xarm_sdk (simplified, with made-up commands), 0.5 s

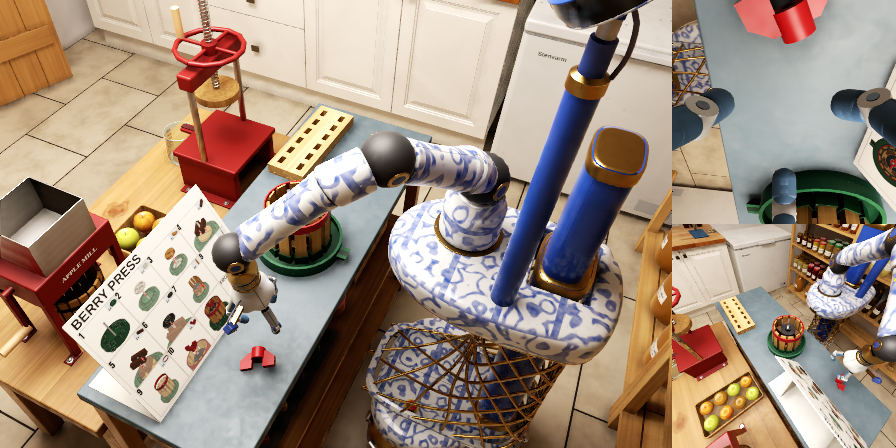R 394 384 117, -7 -17 -98, 89 -45 1, 68, tips 0 -43 147, 36 21 147, -36 21 147. Base. Camera -30 946 1164, 28 -61 -74, -90 -43 1
arm.set_servo_cartesian([393.9, 384.1, 117.3, 179.3, 10.5, 63.3])
arm.set_gripper_position(408)
arm.move_thumb(0.0, -43.3, 146.7)
arm.move_index(35.9, 20.8, 146.6)
arm.move_middle(-35.8, 20.8, 147.1)
base.move(0.0, 0.0, 0.0)

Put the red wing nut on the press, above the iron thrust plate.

arm.set_servo_cartesian([379.5, 467.8, 70.8, 179.7, 10.2, 30.3])
arm.set_gripper_position(621)
arm.move_thumb(0.0, -60.3, 146.7)
arm.move_index(51.9, 29.8, 146.6)
arm.move_middle(-51.8, 29.8, 147.1)
base.move(-0.1, 0.2, 0.0)
